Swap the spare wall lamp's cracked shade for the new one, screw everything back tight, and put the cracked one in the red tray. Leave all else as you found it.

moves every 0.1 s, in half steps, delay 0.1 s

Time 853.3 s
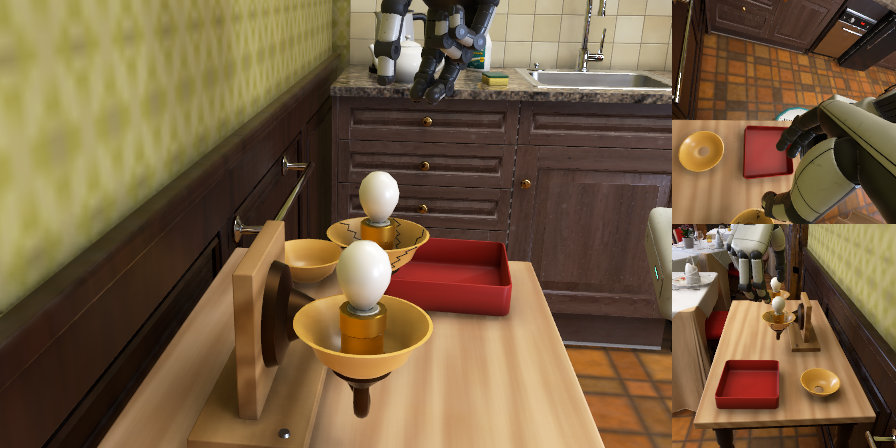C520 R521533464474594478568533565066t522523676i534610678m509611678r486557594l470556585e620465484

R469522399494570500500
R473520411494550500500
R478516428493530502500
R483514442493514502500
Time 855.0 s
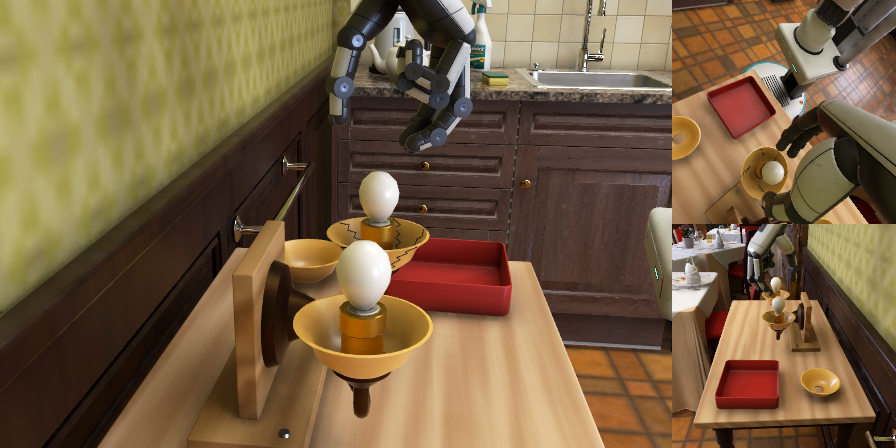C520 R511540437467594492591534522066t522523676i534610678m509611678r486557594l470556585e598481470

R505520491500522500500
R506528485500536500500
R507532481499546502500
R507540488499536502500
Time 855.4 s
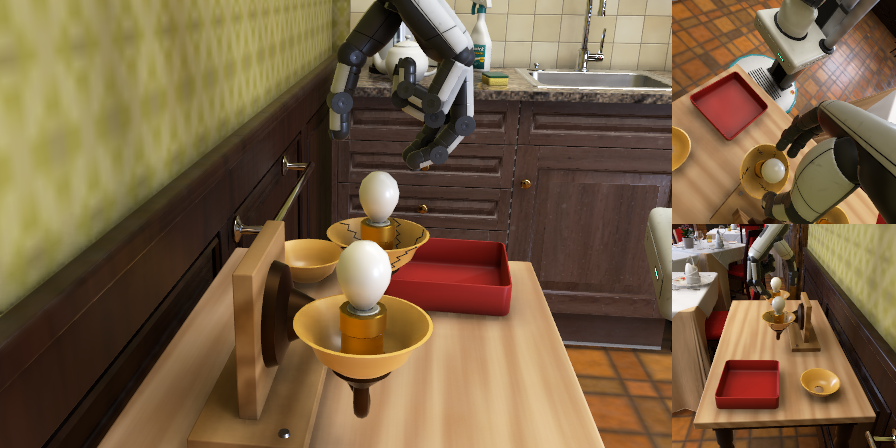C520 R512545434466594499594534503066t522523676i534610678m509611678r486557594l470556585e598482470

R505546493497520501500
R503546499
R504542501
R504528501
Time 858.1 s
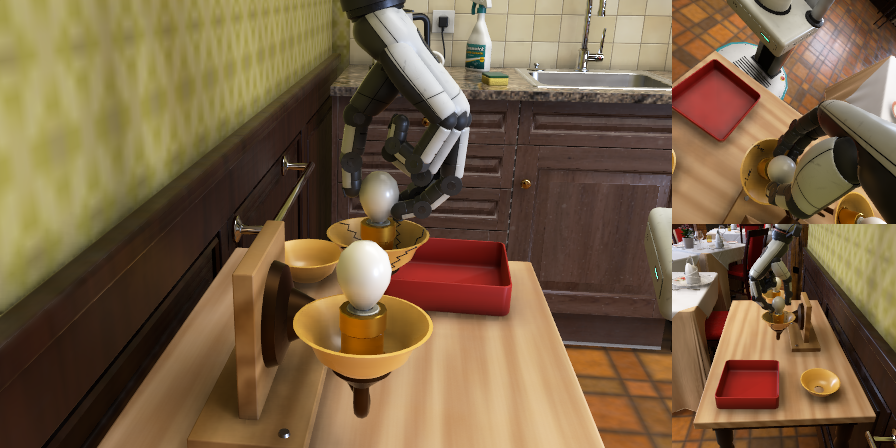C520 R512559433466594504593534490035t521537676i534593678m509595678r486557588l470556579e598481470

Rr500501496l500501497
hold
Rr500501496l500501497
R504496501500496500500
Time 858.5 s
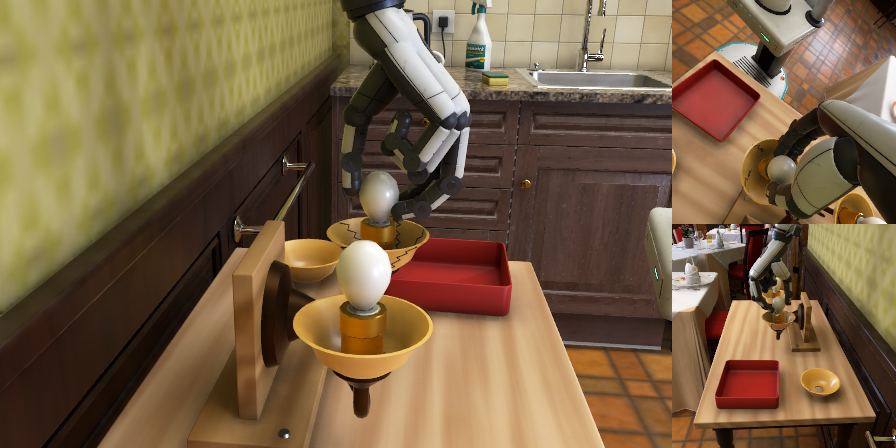C520 R512559433466594504593534490035t521537676i534594678m509595678r486558583l470558575e598481470

R503496503500474500500
R502496505500448500500r499502499l500501499
R501496509500424500500
R500496511502406501500t497522494i499488497m500490497r499502499
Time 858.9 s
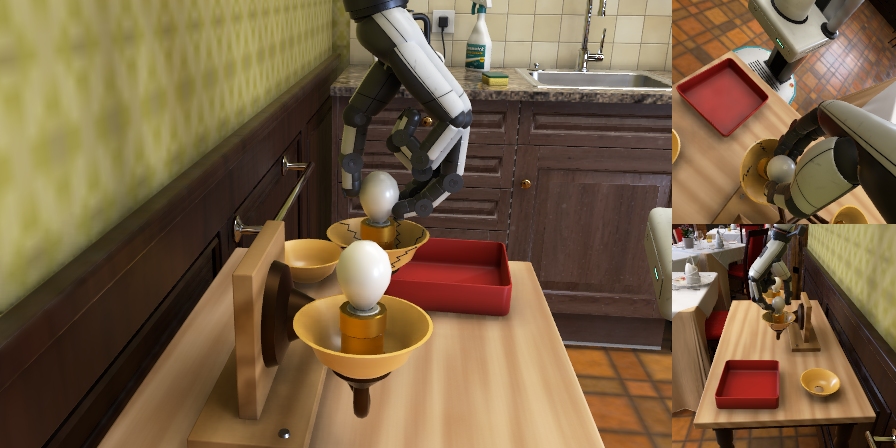C520 R512559433466594497594534508035t525537676i533594678m509594677r486559580l469559573e598481469

R498496510502396501500
R497496509503392499500
R495496507503392499500
R494496504502392501500
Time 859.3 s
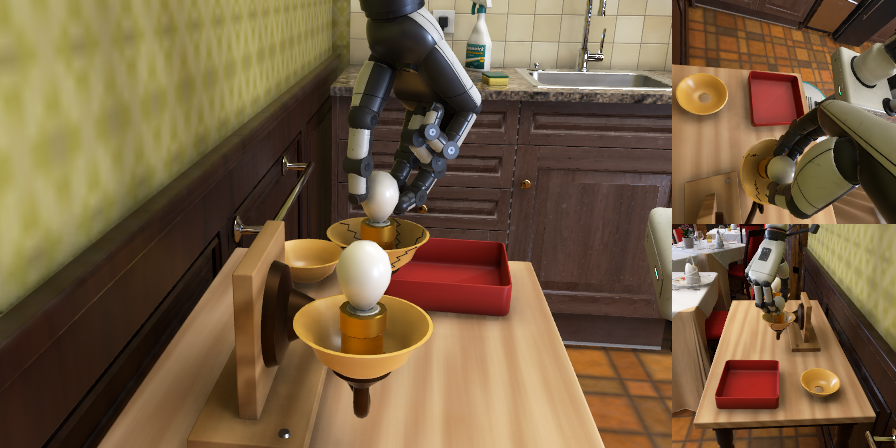C520 R512559433478594473562535570035t521537676i534593678m509594678r485560580l469560573e603478469

R495496502501392503500
R496496500501392503500
R496496499501394503500
R497496497501394503500
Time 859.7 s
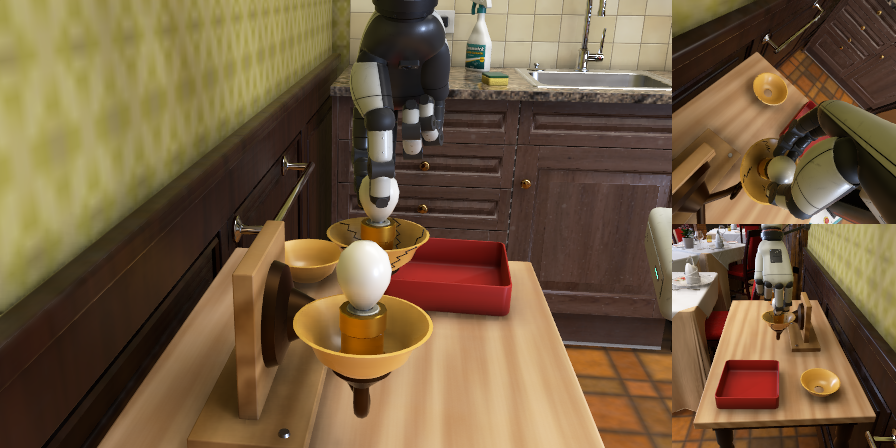C520 R511559433508594466481535592035t521537676i534593678m509594678r485560580l469560573e611471472

R497496497501394503500
R498496495501396503500
R500496494499400502500
R502496494497404501500
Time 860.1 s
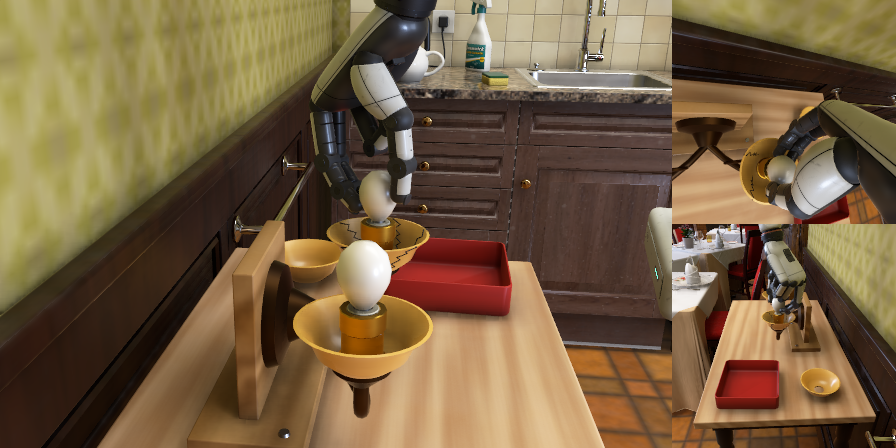C520 R511558433528594480426535558035t521537676i534593678m509594678r485560580l469560573e614469475

R502496494497410501500
R504496495497416501500
R506498496497420501500
R506498496497422501500
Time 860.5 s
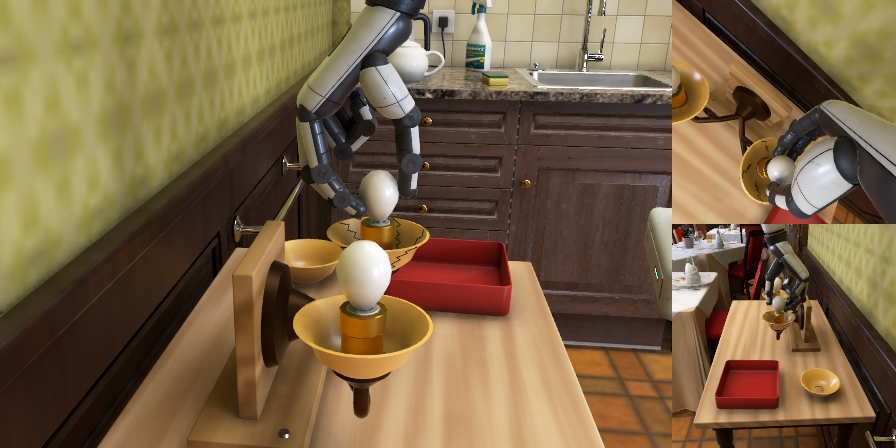C520 R511558433535594503406535497035t522537676i534593678m509594678r485560580l469560573e614468477

R508498496496422500500
R508498496496424499500
R508498496498424499500
R510498497498424499500
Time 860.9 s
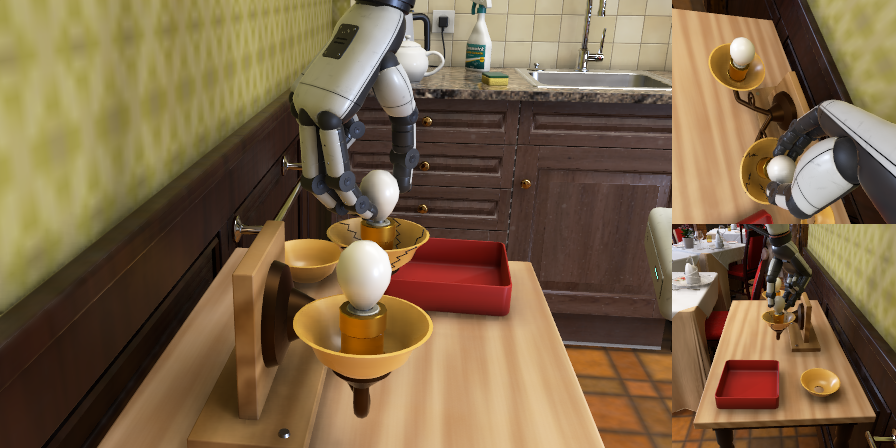C520 R512558432527594522425535444035t521537676i534594678m509595678r485560580l469560573e612469478

R509498499497424497500
R509498499498420495500
R511496500499418497500
R510496502499418497500
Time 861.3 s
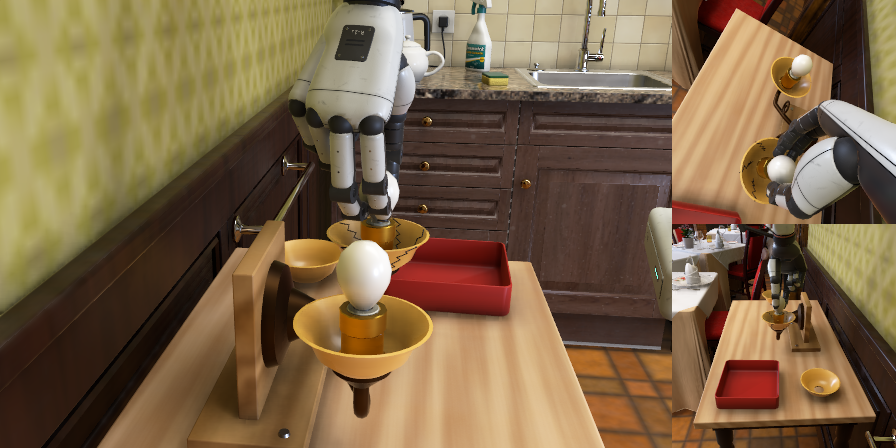C520 R512558433510594533469534411035t521537676i534593678m509595678r485560580l469560573e608472478

R510498502500416496500
R509496503501416496500
R509496503501416496500
R509496505501418496500
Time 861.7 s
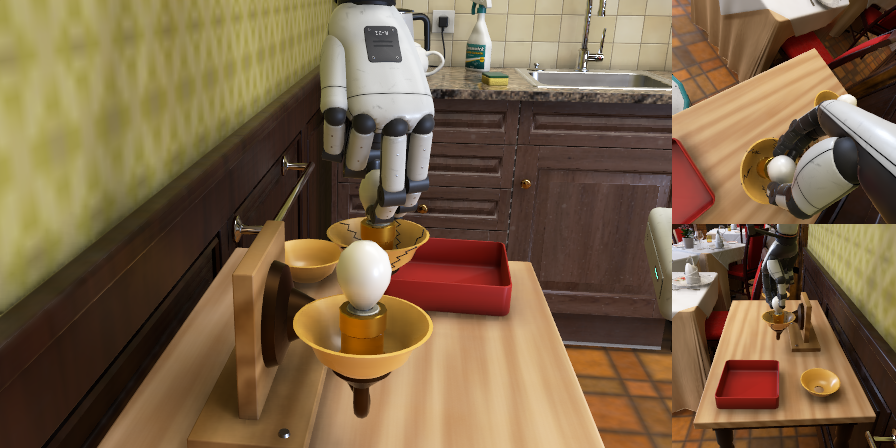C520 R512558433485594531535535413035t521537676i534594678m509595678r485560580l469560573e601477475

R509496505501428496500
R507496505501444496500
R506496502503468497500
R504496501503490499500
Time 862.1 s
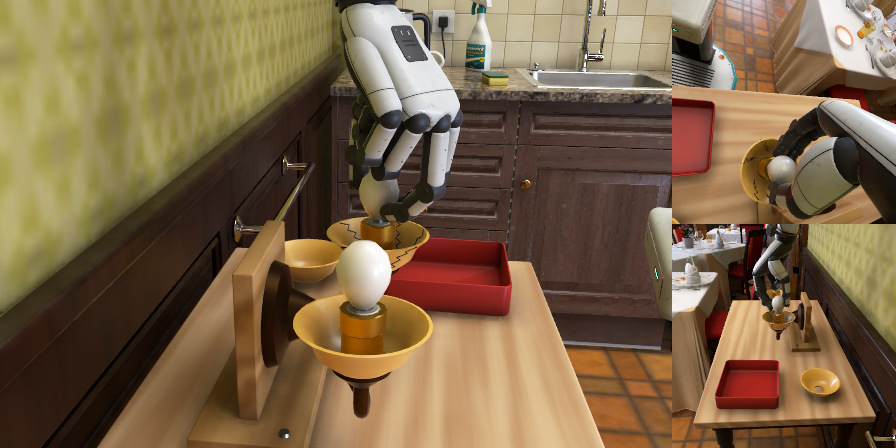C520 R512558433473594520573534441035t520537676i534593678m509595678r485560580l469560573e599480473

hold
Rt503521494m499488495r500501499
R504498501500500500500
hold
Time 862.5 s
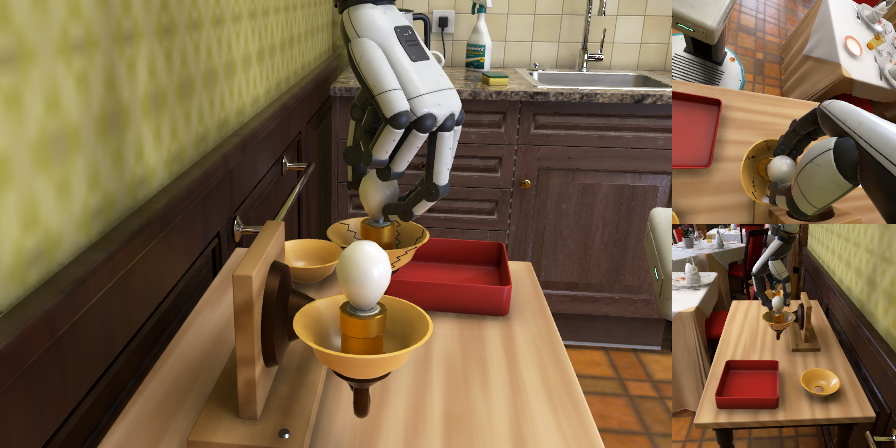C520 R512558433473594521574534442035t521537676i534593678m508594678r486561579l469560572e598480473

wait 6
Rt503521495m500490496
Rt501510498i499495499m500495498
R504496501500502500500t500499500i500501500m500500501
Rm500501500
R504496501500506500500t500499500i500502500m500501500
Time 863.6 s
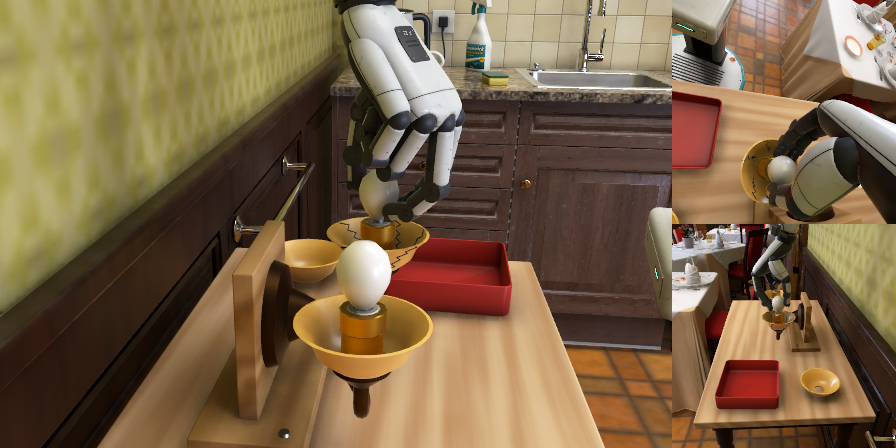C520 R512558433473594521574534442038t520535676i534594678m508595678r486561579l469560572e598480473

R502496501500524500500t500499500i500502500m500502500
R499498497500548500500t500497500i500503500m500503500r501500500l499500500
R497498497499568502500i500503500m500503500
R497496497499580502500i500503500m500503500r500499502l500499502
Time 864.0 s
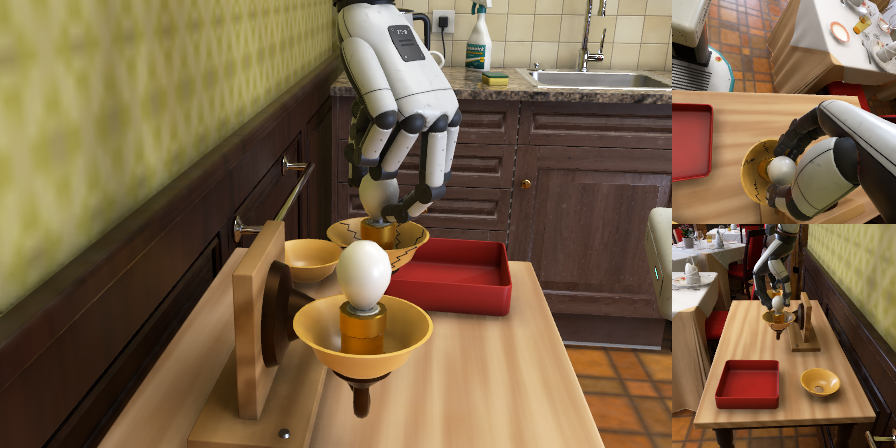C520 R512558433478594526562534429042t520534676i534596678m508598678r486561579l468560572e599479473

R497494497499584502500t501500500i500503500r499498506l501499503
R496496499497584503500r499498505l502497508
R496496500497584503500m501500500r500498509l501499504
R495494502499584504500l502497505
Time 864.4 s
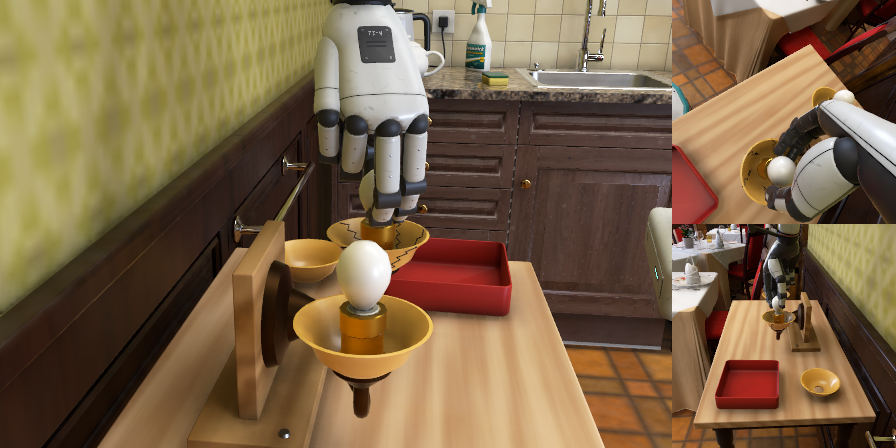C520 R512558432498594535509535407047t521532676i534600678m508601678r486559584l469558576e603476476

R495496502499582504500r500499507l501498504
R497498503499582504500r500500503
R498496506499580504500r500500502l500500502
R498496506500578504500r500500501l500501502
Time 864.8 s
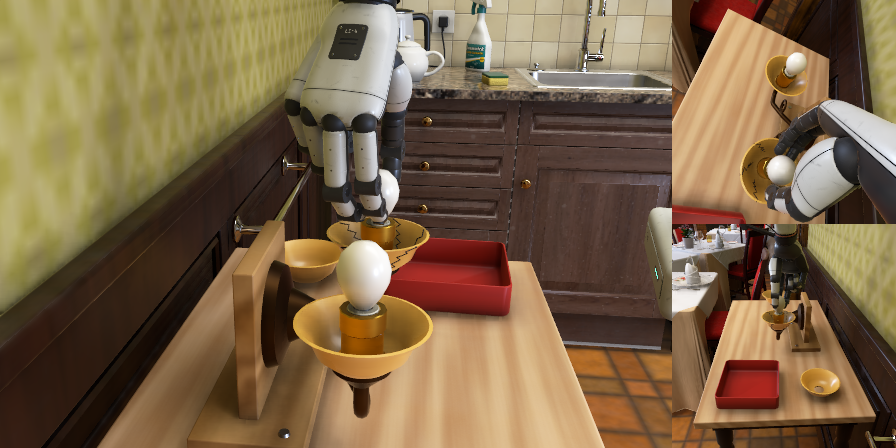C520 R512558433521594528446535424047t521532676i534601678m509601678r486557593l470555583e610471478

R500496506500576504500
R500498506499576502500
R500496506499578502500
R500498506501578503500
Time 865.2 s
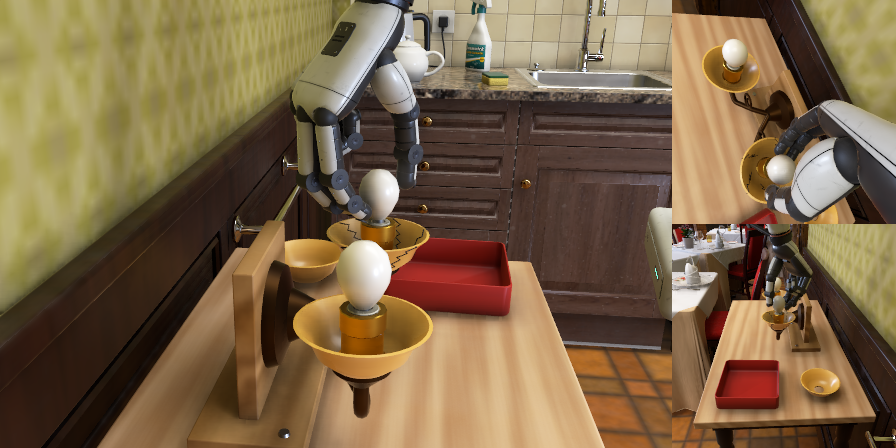C520 R512558433532594514415535460047t521532676i534601678m509600678r486557594l469556584e613469479

R502496507501580503500
R504498508502584501500
R504496508502588501500
R504498506502592501500
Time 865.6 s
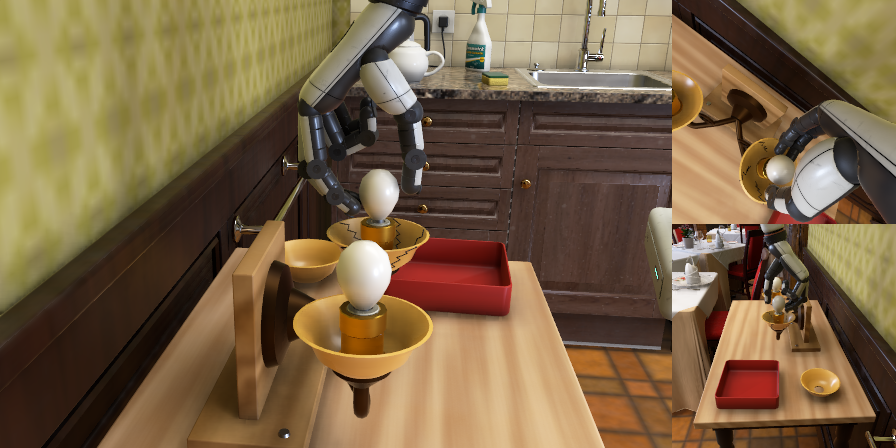C520 R512557433534594492408535517047t521532676i534601678m509600678r486557594l469556584e616467478

R505498508502598501500
R508498507503602499500
R509498505501606498500
R509498503501606498500
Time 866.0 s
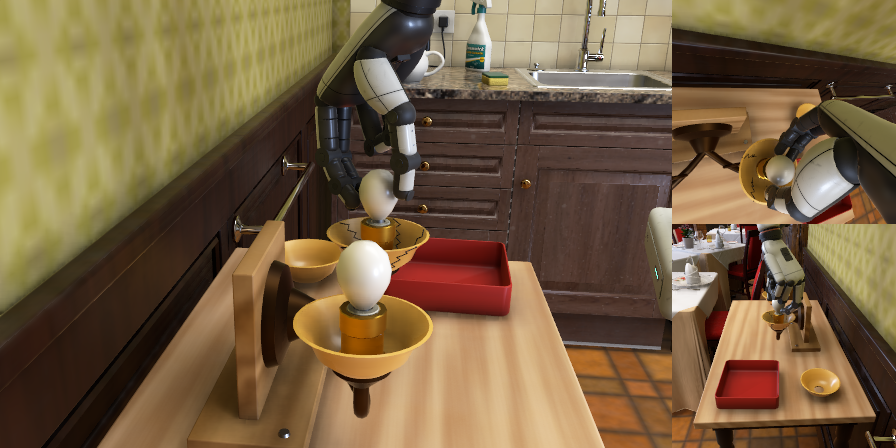C520 R512557433520594472444534575047t521532676i534601678m509600678r486557594l469556584e614469475

R510498502501606498500
R511500500501606498500
R511502500499606497500
R509500499499606497500
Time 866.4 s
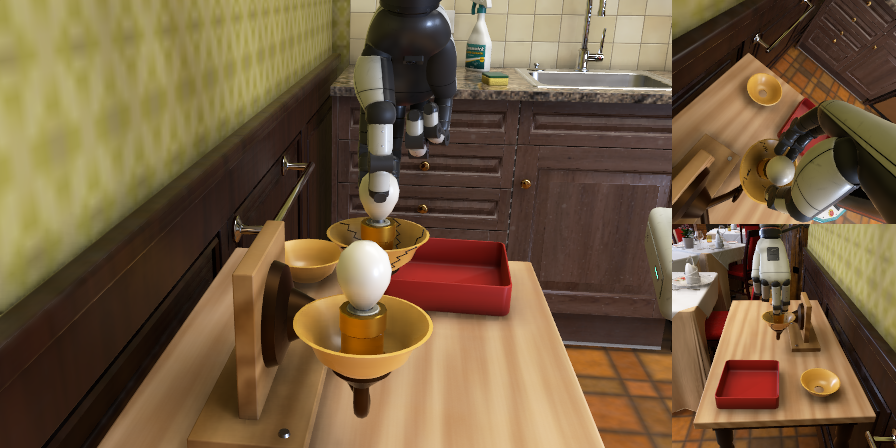C520 R512557433493594466516535592047t521532676i534601678m509600678r486557594l469556584e608473471

R510498497499608497500
R508500495499608497500
R507500494498604499500
R507500494496598499500
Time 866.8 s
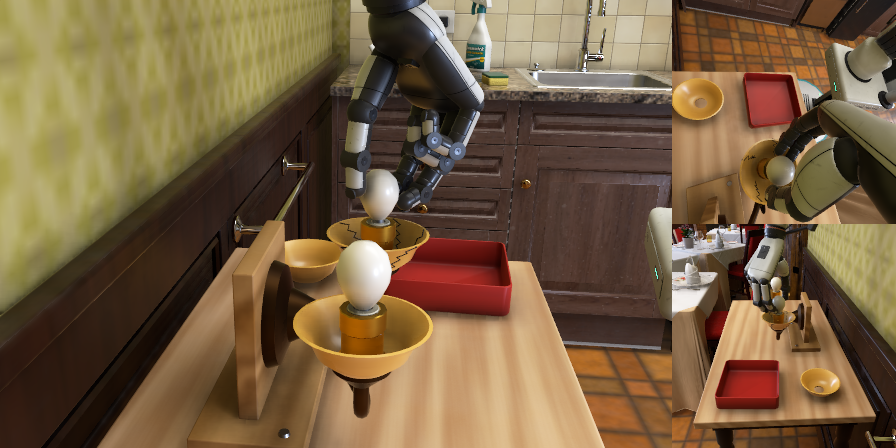C520 R512557433470594482578535552047t521532676i534601678m509600678r486557594l469556584e601479468

R506498496496582499500
R503498497498564499500
R503498497498536499500
hold
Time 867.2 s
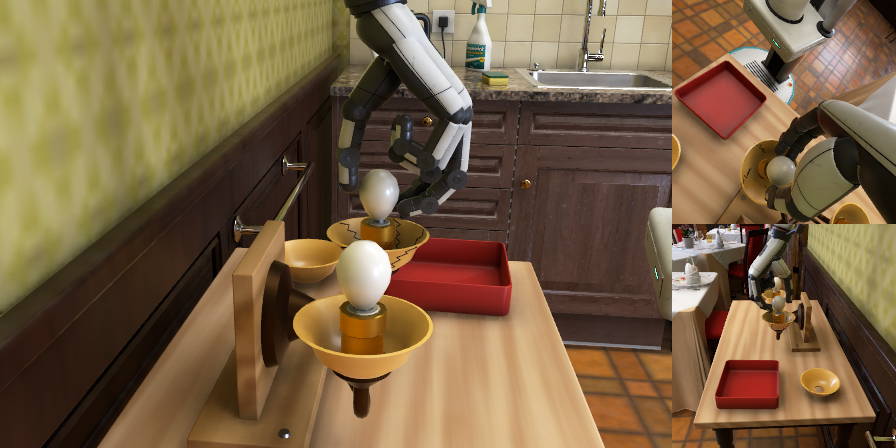C520 R512558433466594504594534492047t521532676i534601678m509600678r486557594l469556584e597482469

hold
R501496503497498501500
hold
R504498501t500502500i500498500m500497500
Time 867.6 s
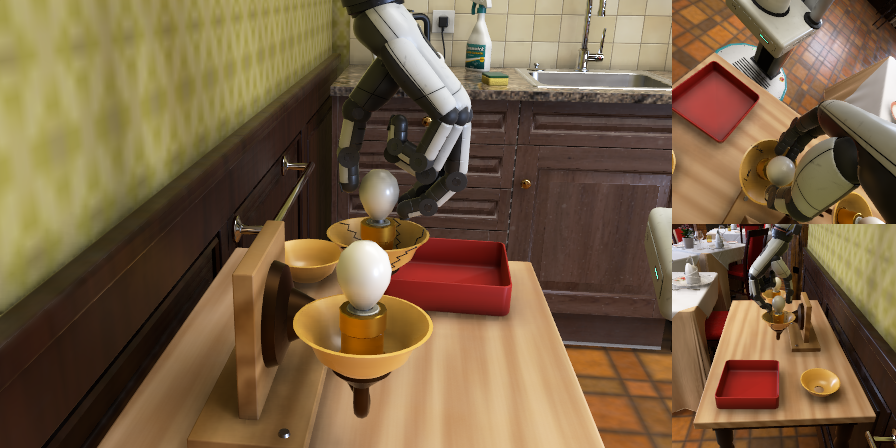C520 R512558433466594504594534490047t521532676i534601678m509600678r486557594l469556584e598482470

Rt500504500i500495500m500494500
Rt500504500
Rt500499500i500495500m500494500
R502498501500498500500i500495500m500499499
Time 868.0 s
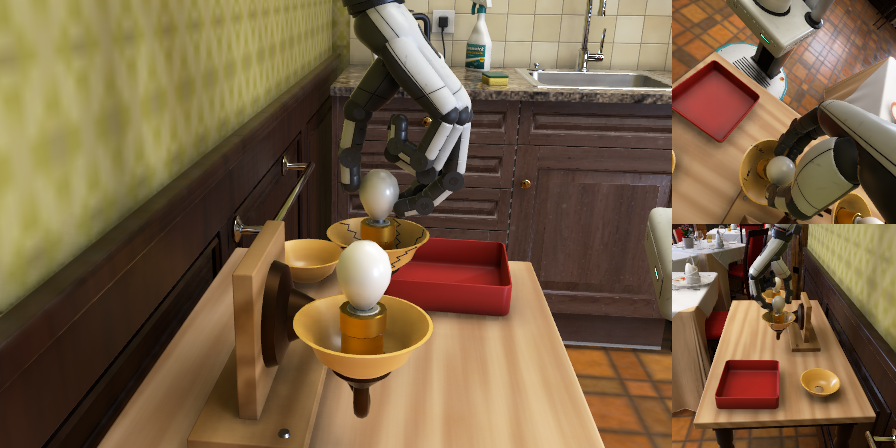C520 R512558433466594503594534490040t521535676i534596678m509596678r486557594l469556584e598481470

Ri500495500m500500499
R501498503500494500500t500505499i499498499m500496498
R500496504500474500500t501514498i498495498m499492498r500500496l501500497
R500496506500450500500t502522495i498491497m499488496l501501496
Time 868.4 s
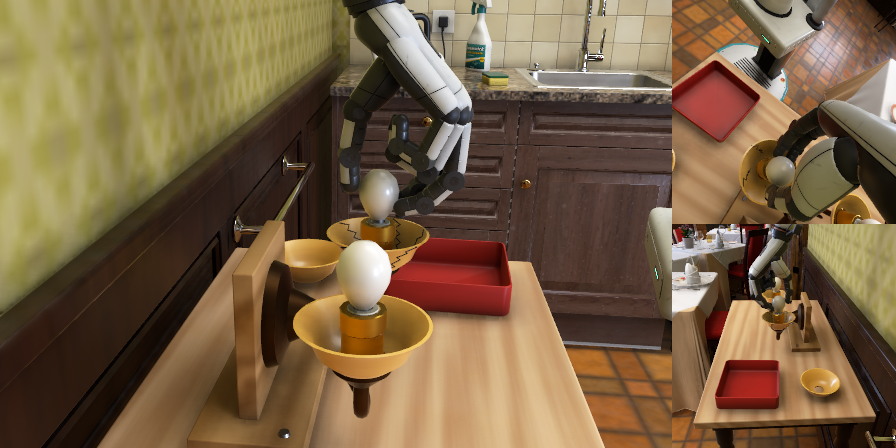C520 R512558433466594502594534495038t521534676i534594678m509594678r486557593l469556584e598481470

R501496509501424503500t501519496r500500496
R500496511502406501500t501520495i499489497m500488496r500500496l501501496
R498496510502398501500i499489497r500500496
R495496507502394501500r500501496l500501497
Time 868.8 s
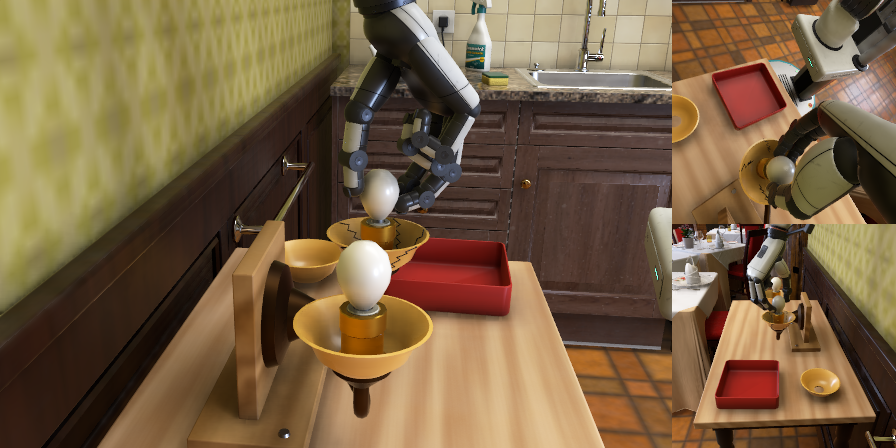C520 R512558433471594481580535549036t522536676i534594678m509594678r486557588l470557579e602479469

R495496507502392501500r500501496l500501497
R494496504504392501500
R494496504504394501500t500520495r499501496l500501497
R495496502502394501500
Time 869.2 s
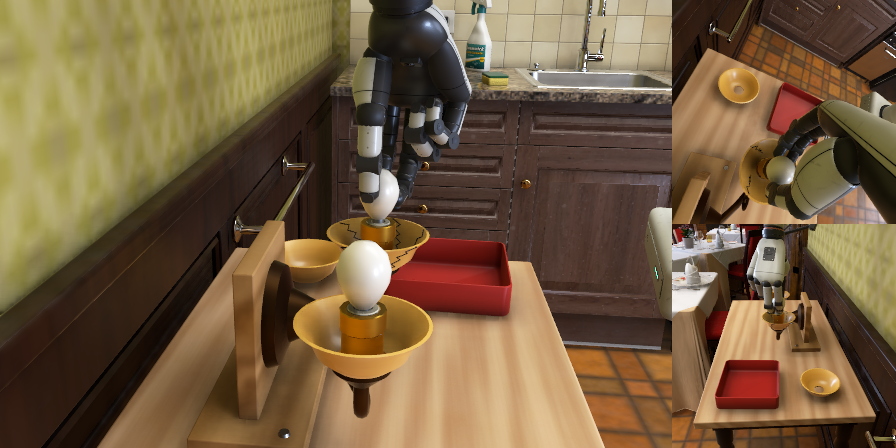C520 R512558433490594466528535589036t522536676i534594678m509594678r486558584l470558576e606475470

R494496500501394503500r499501497l500501497
R496496499501394503500
R497496497501394503500r500502499
R498496495499394502500
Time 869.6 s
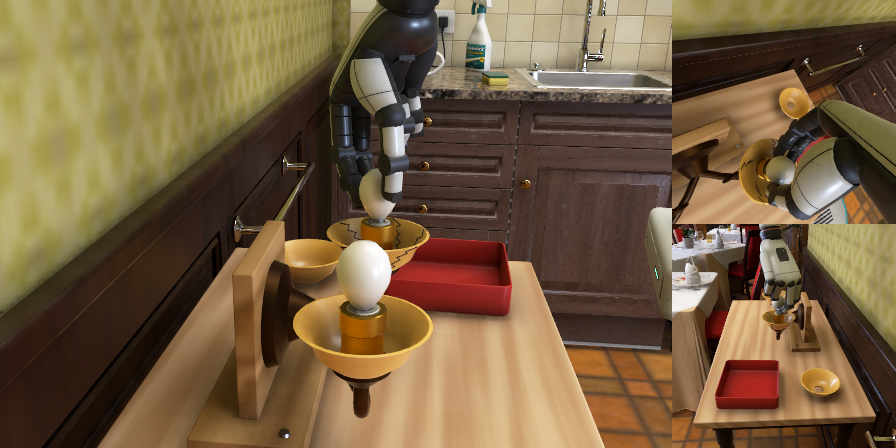C520 R511557433517594470454535582036t522536676i534594678m509594678r486559580l469559572e612470474

R500496496499400502500
R501496496499406502500
R504496495499412504500
R504496495497416503500
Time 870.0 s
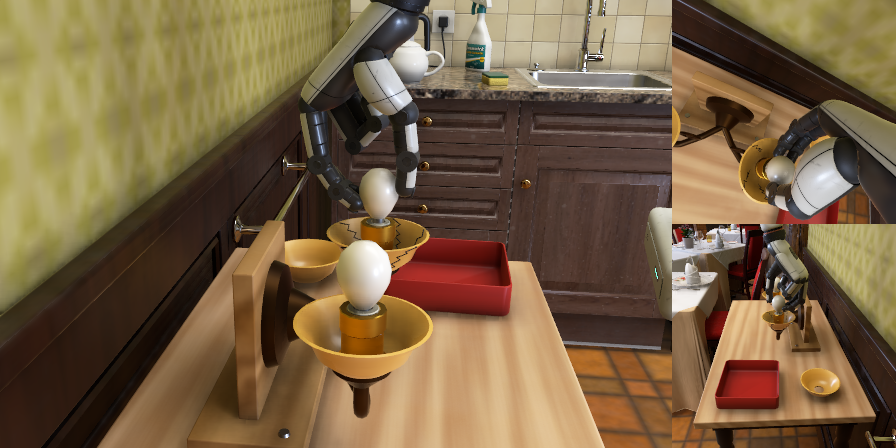C520 R511557433534594494408535519036t522536676i534594678m509594678r486560580l469559572e615468477

R506496496497420501500
R506498496498422499500
R508498496498424499500
R507496498498424499500
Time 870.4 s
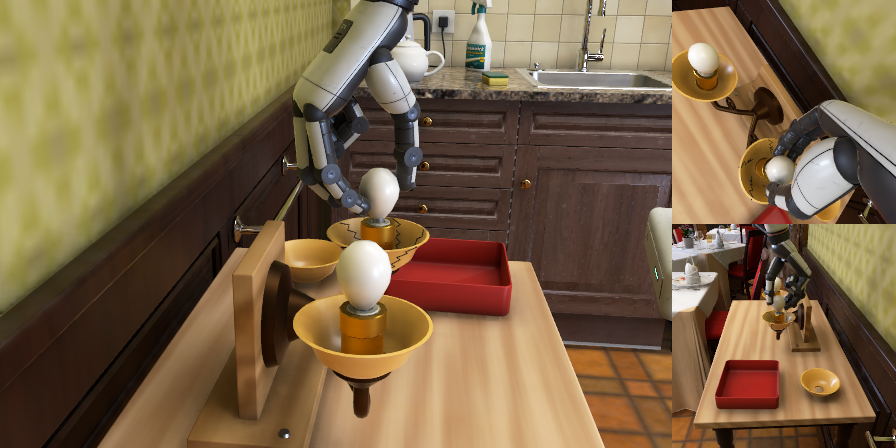C520 R511557433532594513412535468036t522537676i534594678m509594678r486560580l469559572e614468478

R509498499498424499500
R509498499498424499500
R509498499499422497500
R508498501499422497500
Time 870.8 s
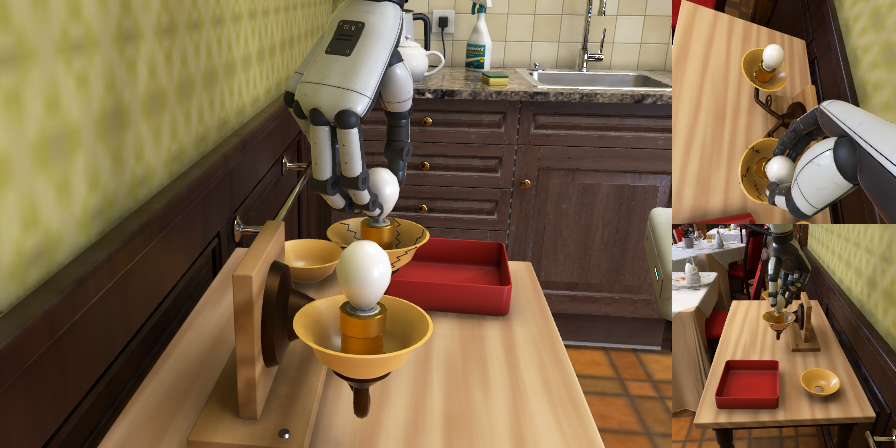C520 R511557432519594529444534425036t522537676i534594678m509594678r486560580l469559572e610470478

R510498502499420497500
R510498502499418497500
R509498503500416496500t499520495i499490498r499501499
R509496503500416496500
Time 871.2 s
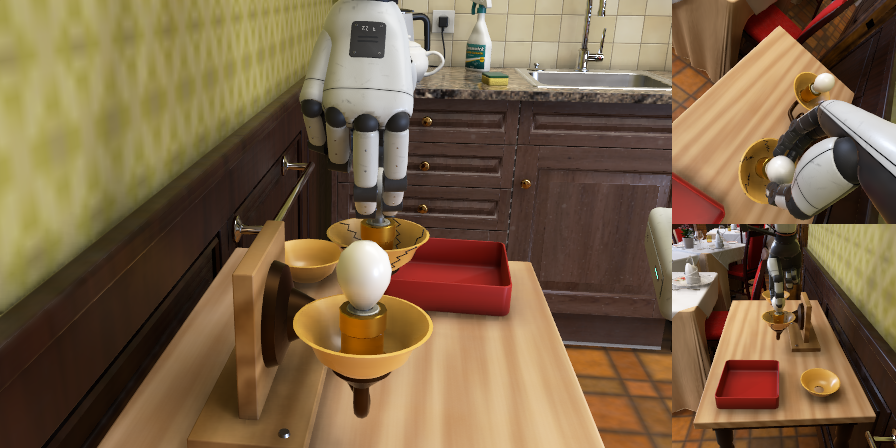C520 R512557432499594534498534406036t522537676i534594678m509594678r486560580l469559572e605474477

R509498505501416496500
R509498505501418496500
R507498505503428497500
R505498504503444497500
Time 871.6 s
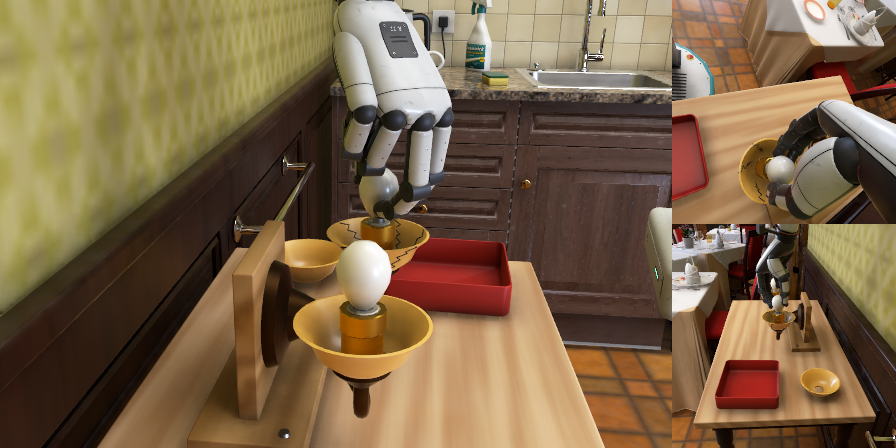C520 R512557432478594527555534424036t521537676i534593678m509594678r485561579l469559572e600478474

R503498503501468498500
R503498503501490498500
hold
R502498501
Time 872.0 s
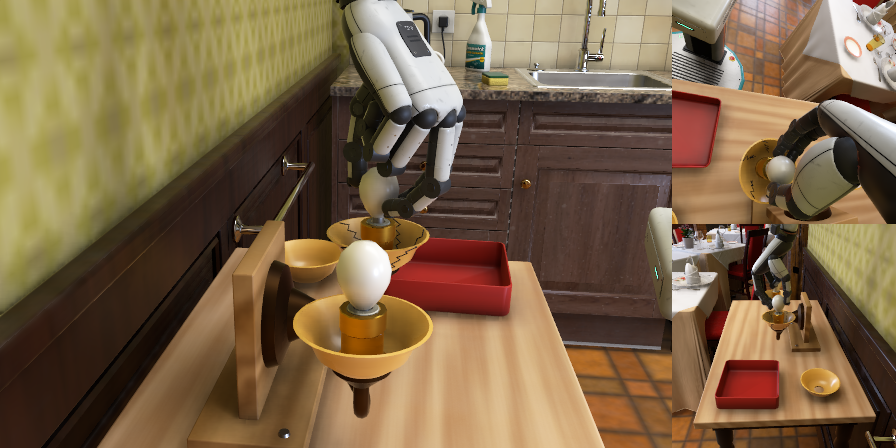C520 R512557433472594520574534442036t521537676i534593678m509594678r485561579l469559572e599480473

Rt500515496i498493498m500490496
Rt500505499i499498499m500497499
Rt500499500i500501500m500501500l500500501
Rt500499500m500501500l500500501
R502498501500506500500t500498500i500501500m500501500l501500500
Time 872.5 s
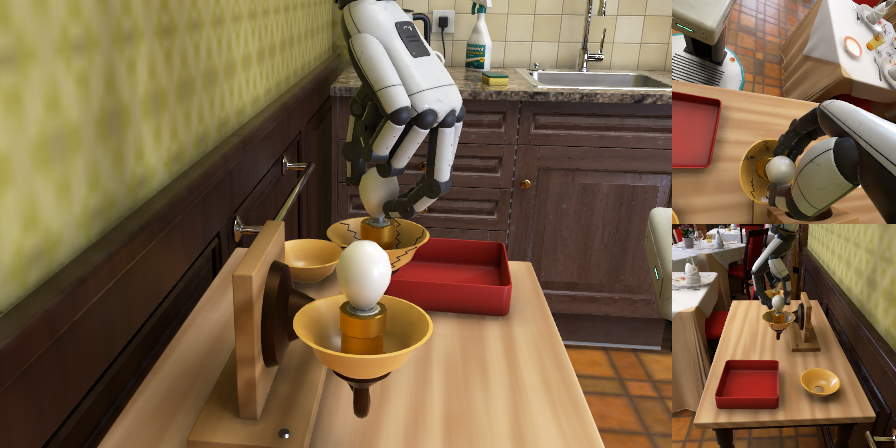C520 R512557433473594521574534442039t521535676i534595678m509596678r485561579l468559572e598480472

R502498501500526500500t500498500i500502500m500502500l501500500
R500498500500548500500t500496500i500504500m500504500
R499498497500568500500t500498500i500504500
R499498497499580502500i500503500m500503500r500499502l500499502
